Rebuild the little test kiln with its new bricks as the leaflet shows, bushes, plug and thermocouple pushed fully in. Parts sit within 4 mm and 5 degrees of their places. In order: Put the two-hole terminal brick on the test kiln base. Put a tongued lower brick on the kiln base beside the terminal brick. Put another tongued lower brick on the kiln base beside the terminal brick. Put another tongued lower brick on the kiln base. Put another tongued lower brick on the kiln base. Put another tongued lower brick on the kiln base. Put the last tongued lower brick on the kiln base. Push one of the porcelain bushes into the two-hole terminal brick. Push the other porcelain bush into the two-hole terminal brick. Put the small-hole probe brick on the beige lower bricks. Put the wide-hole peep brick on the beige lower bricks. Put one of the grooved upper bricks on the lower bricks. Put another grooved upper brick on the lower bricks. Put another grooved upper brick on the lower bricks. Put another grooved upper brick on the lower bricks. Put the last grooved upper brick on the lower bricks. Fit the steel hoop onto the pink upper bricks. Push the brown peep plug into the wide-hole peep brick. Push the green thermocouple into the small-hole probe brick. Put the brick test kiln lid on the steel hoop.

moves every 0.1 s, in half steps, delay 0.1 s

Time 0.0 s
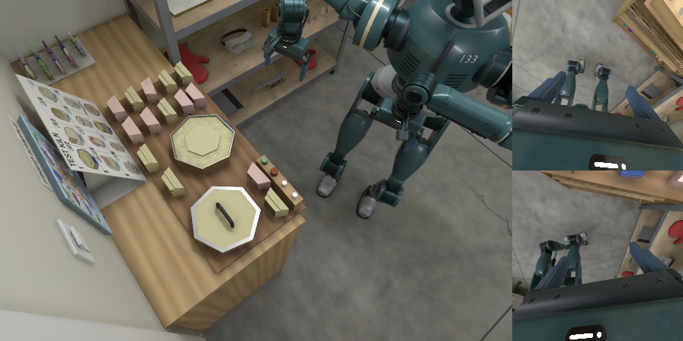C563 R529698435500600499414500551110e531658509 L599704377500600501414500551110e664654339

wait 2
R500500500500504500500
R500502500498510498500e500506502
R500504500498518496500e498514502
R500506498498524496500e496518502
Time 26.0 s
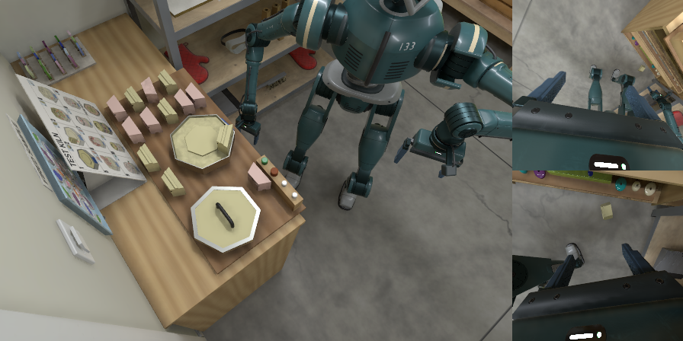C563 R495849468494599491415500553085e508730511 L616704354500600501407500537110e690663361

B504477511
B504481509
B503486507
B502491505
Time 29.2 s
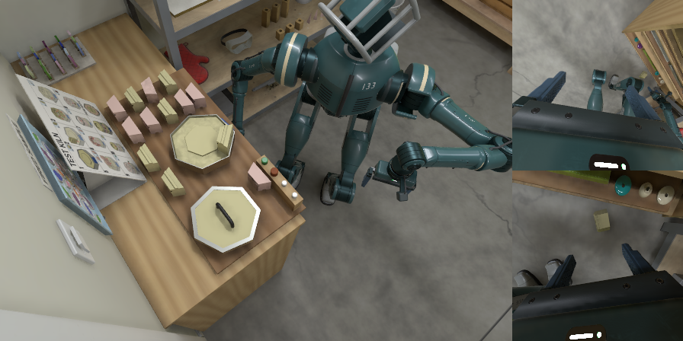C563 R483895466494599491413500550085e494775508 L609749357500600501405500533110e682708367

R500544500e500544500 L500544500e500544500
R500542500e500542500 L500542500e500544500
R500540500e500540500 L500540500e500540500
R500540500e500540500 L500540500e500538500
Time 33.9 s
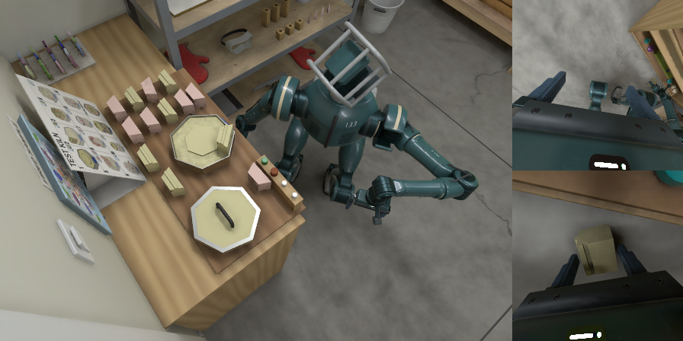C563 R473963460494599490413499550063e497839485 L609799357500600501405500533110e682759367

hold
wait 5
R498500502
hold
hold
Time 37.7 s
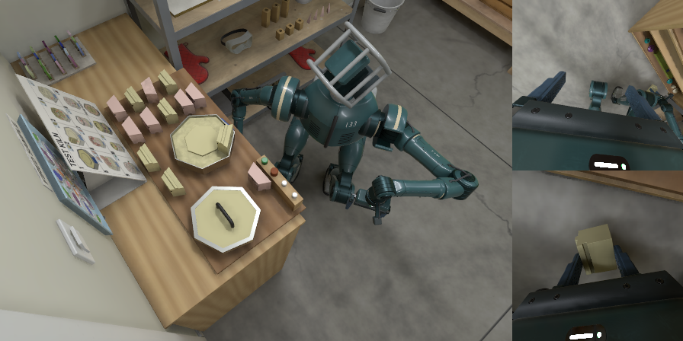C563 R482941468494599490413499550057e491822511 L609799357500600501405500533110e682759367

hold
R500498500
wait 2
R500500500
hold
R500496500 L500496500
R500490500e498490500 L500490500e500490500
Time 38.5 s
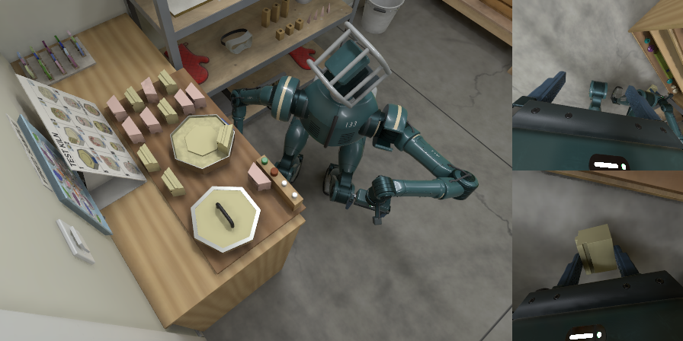C563 R482941468494599490413499550057e491822511 L609799357500600501405500533110e682759367

R500482500e500482500 L500484500e500482500
R500476500e500476500 L500478500e500476500
R500470500e500470500 L500472500e500470500
R500464500e500462500 L500464500e500464500
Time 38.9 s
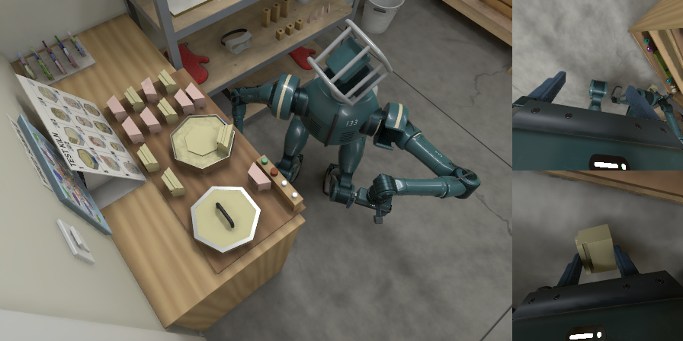C563 R482937468494599490413499550057e491817511 L609795357500600501405500533110e682754367

R500456500e500456500 L500458500e500458500
R500452500e498452502 L500452500e500454500
R500446500e496448506 L500446500e498452500
R500450500e498452504 L500450500e498456500
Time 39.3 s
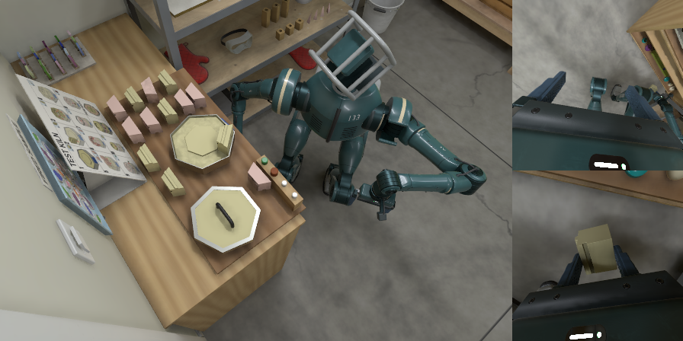C563 R482929468494599490413499550057e491810511 L609787357500600501405500533110e682747367

R500452500e498454502 L500454500e500456500
R500456500e500456500 L500458500e500458500
R500458500e500458500 L500458500e500458500
R500458500e500460500 L500458500e500458500
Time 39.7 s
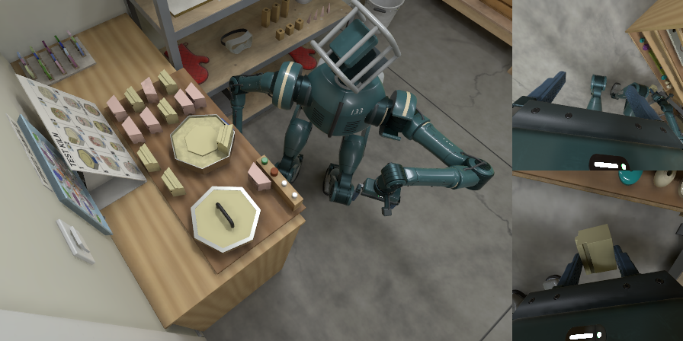C563 R482919468494599490413499550057e490800512 L609777357500600501405500533110e681737367

R500460500e500460500 L500460500e500458500
R500458500e500458500 L500460500e500460500
R500460498e502458500 L500460500e500460500
R500456500e500456500 L500458500e500458500
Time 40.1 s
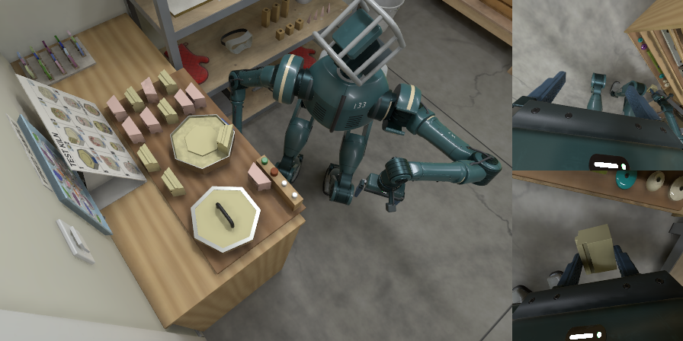C563 R482910467494599490413499550057e490791512 L609768357500600501405500533110e681729367

R500454500e498454502 L500456500e500456500
R500456502e498456502 L500456500e500456500
R500460500e500460500 L500458500e500460500
R500460500e500460500 L500460500e500460500
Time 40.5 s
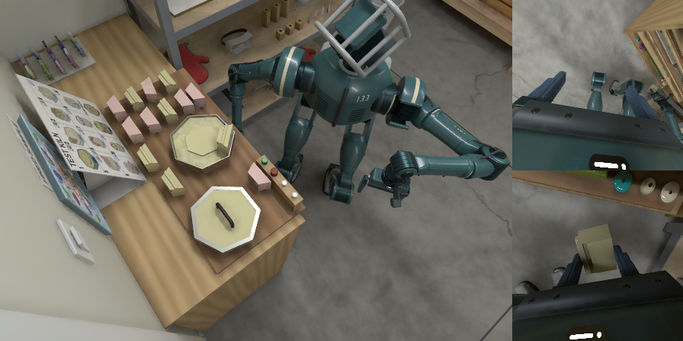C563 R482901468494599490413499550057e490782512 L609759357500600501405500533110e681720367

R500458498e500460500 L500460500e500460500
R500458500e500460500 L500460500e500460500
R500460500e500460500 L500460500e500460500
R500460500e500460500 L500460500e500460500
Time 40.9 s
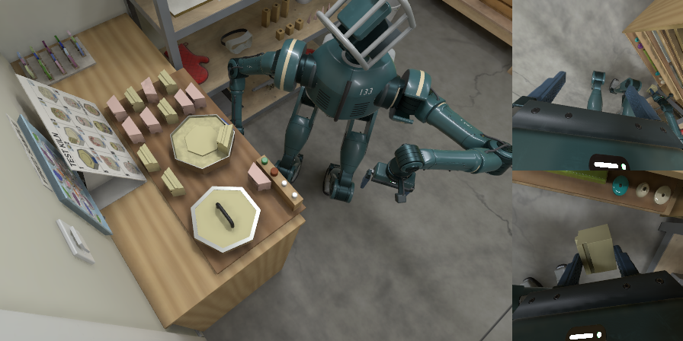C563 R482892467494599490413499550057e490773512 L609750357500600501405500533110e681711367

R500460500e500460500 L500460500e500460500
R500460500e500460500 L500460500e500460500
R500460500e500460500 L500462500e500460500
R500460500e500460500 L500462500e500460500
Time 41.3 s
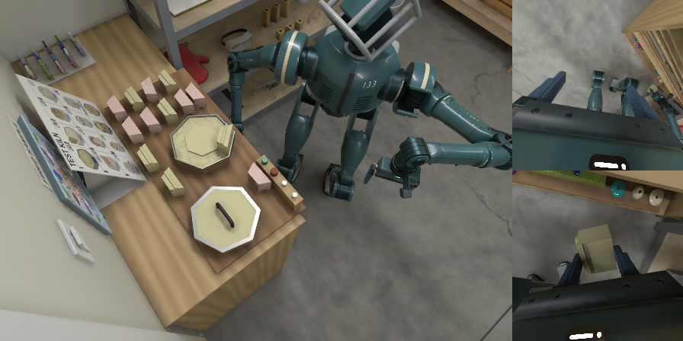C563 R482884468494599490413499550057e490765512 L609741357500600501405500533110e681702367

R500462500e500460500 L500462500e500460500
R500462500e500462500 L500462500e500462500
R500462500e500462500 L500462500e500462500
R500458500e500460500 L500460500e500462500
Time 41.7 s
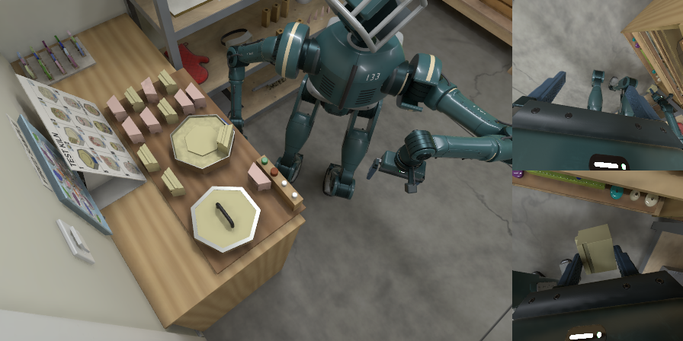C563 R482875467494599490413499550057e490757512 L608733357500600501405500533110e681694367

R500458500e500458500 L500458500e500460500
R500458500e500458500 L500460500e500458500
R500460500e500458500 L500460500e500458500
R500458500e500458500 L500460500e500458500
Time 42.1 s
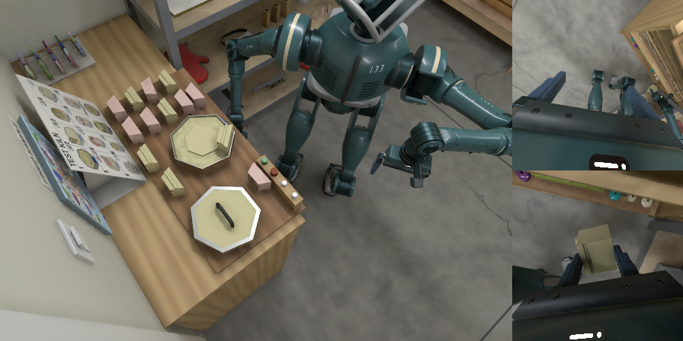C563 R482867467494599490413499550057e490748512 L608725357500600501405500533110e681685366

R500458500e500458500 L500458500e500458500
R500456500e500456502 L500458500e500458500
R500458500e500458500 L500458500e500460500
R500458500e500458500 L500458500e500458500
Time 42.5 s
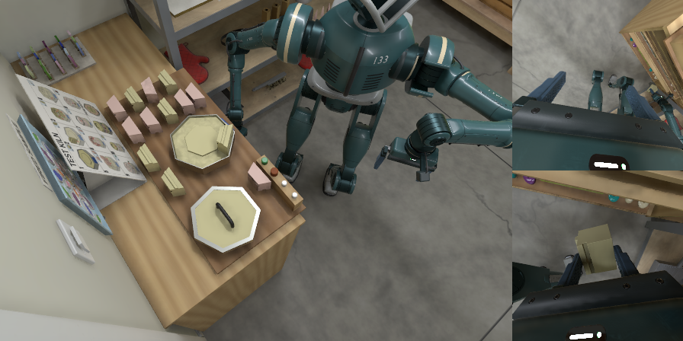C563 R482858467494599490413499550057e490739512 L608716357500600501405500533110e681676367

R500458500e500458500 L500460500e500458500
R500462500e502460498 L500464500e502460500
R500468500e504464494 L502468500e502462500
R500476500e504472496 L502476500e502470500
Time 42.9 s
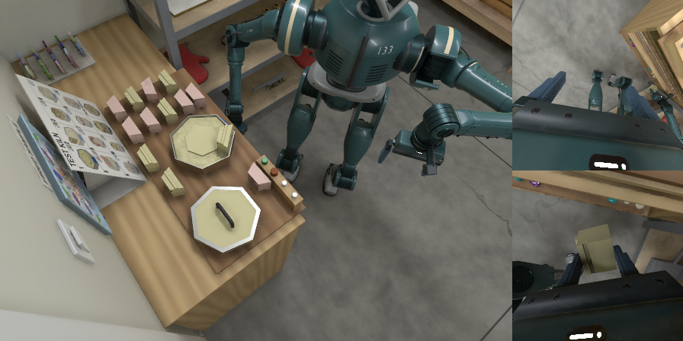C563 R481849467494599490413499550057e491730511 L608707357500600501405500533110e681668366

R500482500e502482498 L500482500e500480500
R500488500e498490502 L500490500e500490500
Re498494502 L500494500
hold
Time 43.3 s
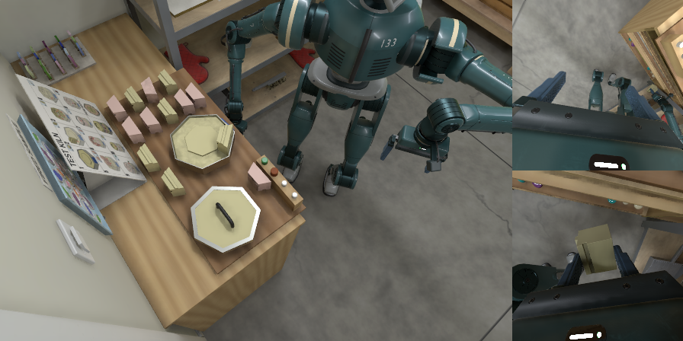C563 R482845467494599490413500550057e491726511 L609704357500600501405500533110e682663367

hold
hold
R500498500 B500500499
B500504492
B500511480
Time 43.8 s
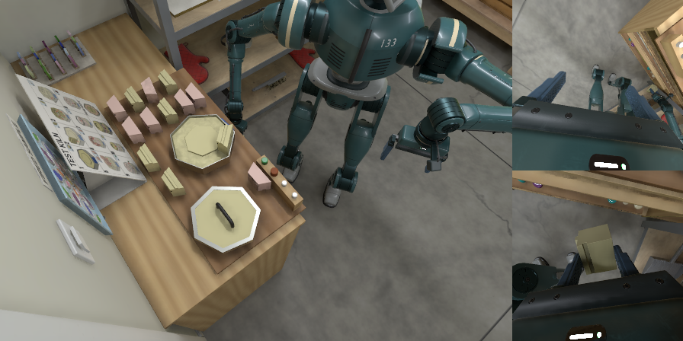C563 R482845468494599490413499550057e491726511 L608703357500600501406500533110e681663366

B499519467
B499526456
B500530447
B500533442
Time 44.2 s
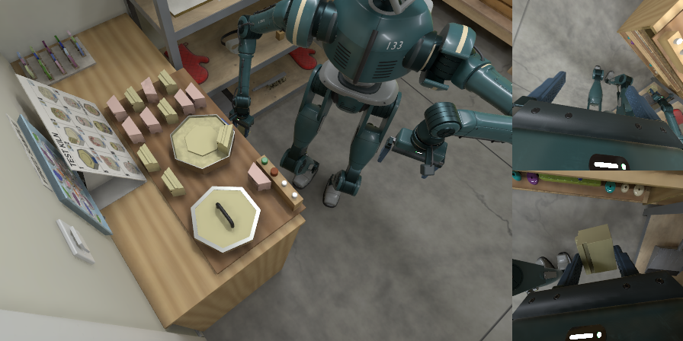C563 R491845477493599491419500559057e502726517 L605703353500600501410500543110e679663357

B500534440
B500533441
B500531444
B500527451
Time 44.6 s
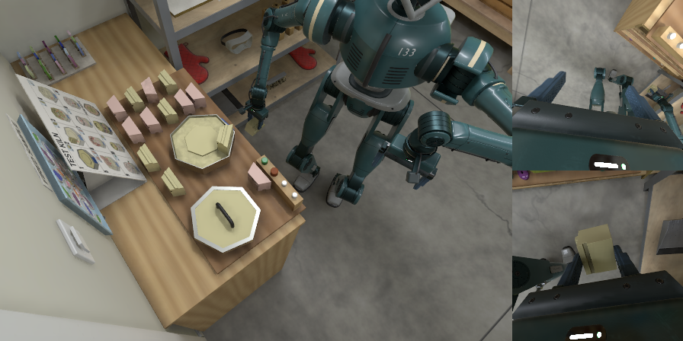C563 R508845489491599492431499572057e527726527 L599703347500600501418500558110e673663338

B499522461
B499516472
B500509485
hold
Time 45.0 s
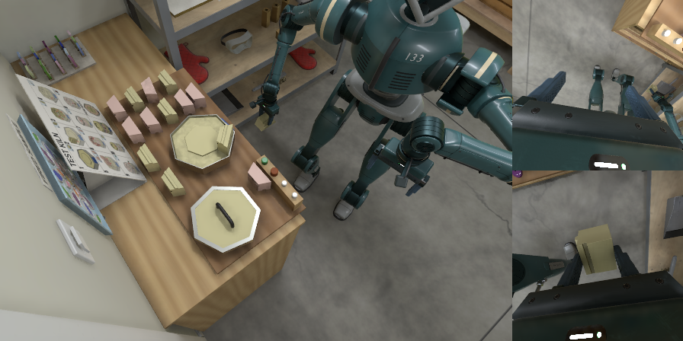C563 R520845495490599493439499579057e546726531 L595703344500600501425500566110e666663325

hold
hold
hold
hold
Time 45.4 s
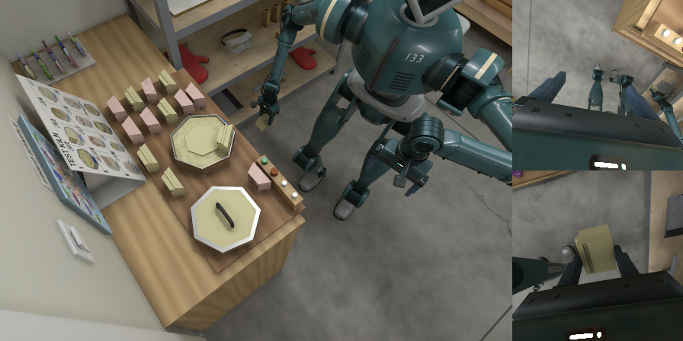C563 R520845495491599493439499579057e545726531 L595703344500600501425500566110e666663325

R492488498500508502500
R484474494502518506500
R472452488504534510500
R460434487506550512500
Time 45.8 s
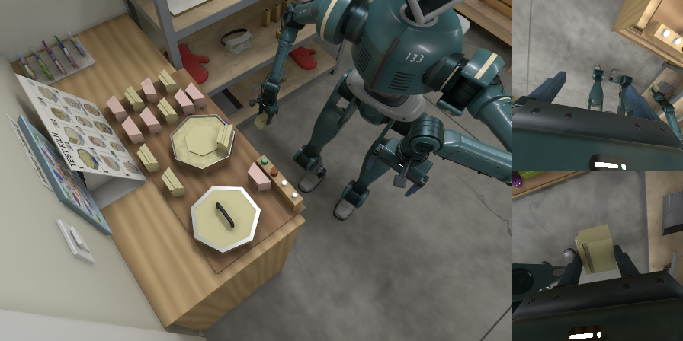C563 R517840494486599496450496587057e548725534 L595703344500600501425500566110e666663325

R450420487508560514500
R446414487510562516500
R448412489512562516500
R446410491512562514500
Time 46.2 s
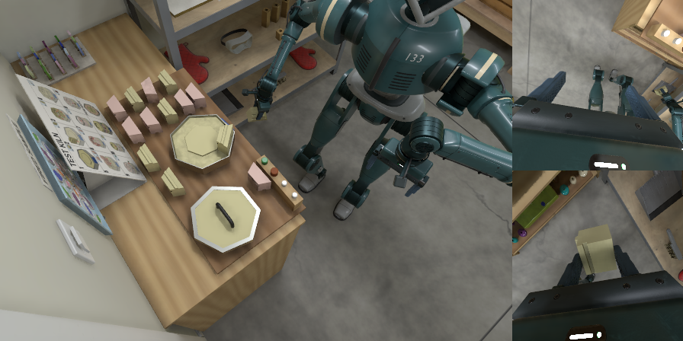C563 R507824491478597509487488598057e553725535 L595703344500600501425500566110e666663325

R450414493506554508500
R452420497498542506500e486496500
R448416501482534506500
R440408503466532507500
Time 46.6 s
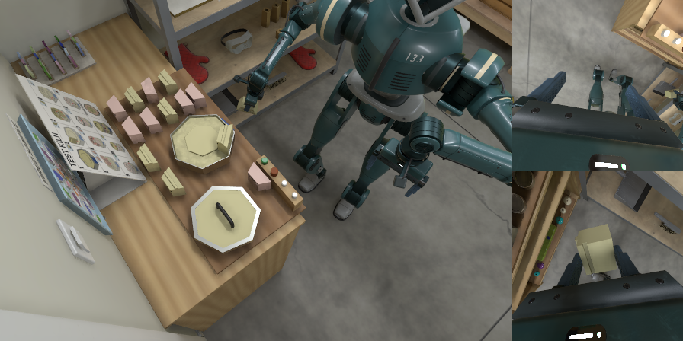C563 R497806490478596519525487596057e553726534 L595703344500600501425500566110e666663325

R434398505458530509500
R428390507458530513500
R426388509460530515500
R422386511462530519500
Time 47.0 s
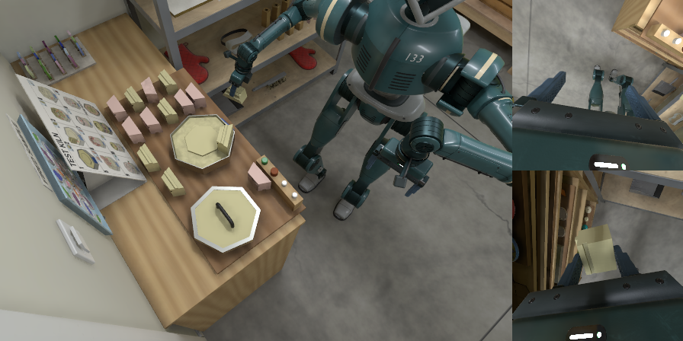C563 R483784492472596495546517587057e556720540 L595703344500600501425500566110e666663325

R424388513462530521500
R424388513462530523500
R424394511464530523500e498512490
R426404509466528525500e492514488
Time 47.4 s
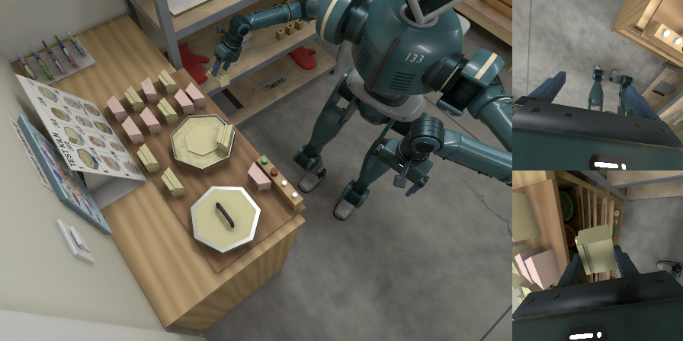C563 R465757495453585476559550563057e559721539 L595703344500600501425500566110e666663325

R434426503470522524500
R442452497474514524500
R438474487472508526500
R430486479470504530500
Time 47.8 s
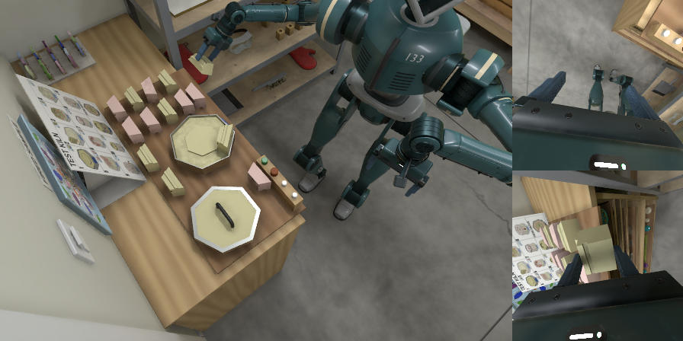C563 R453746495438571467555570546057e557725536 L595703344500600501425500566110e666663325

R426498473471502532500
R432506471471502532500
R448508477476500526500
R464506483482500518500
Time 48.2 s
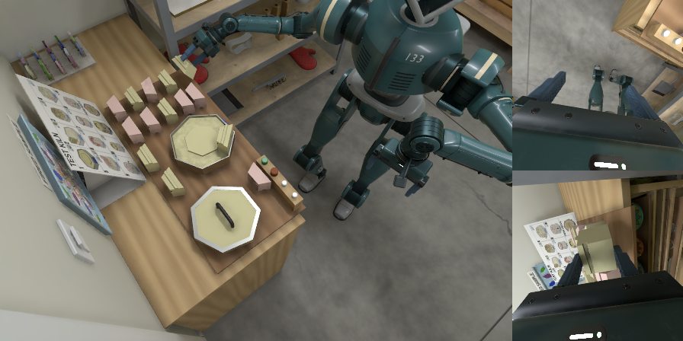C563 R438746490423547456538588527057e554733528 L595703344500600501425500566110e666663325

R482504490
hold
R500500500500500502500
hold
